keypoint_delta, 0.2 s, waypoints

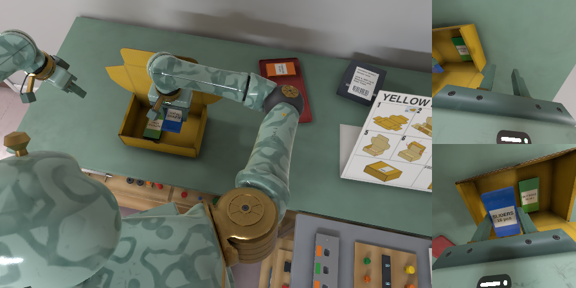R -122 790 442, -2 100 -2, -98 -2 20, 54. L -402 731 490, 21 97 13, -85 11 51, 35. Base. Camera 903, 0 92 40, 100 0 0

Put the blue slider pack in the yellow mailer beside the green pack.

R502539501488500502513500497 L500500500 B500500500
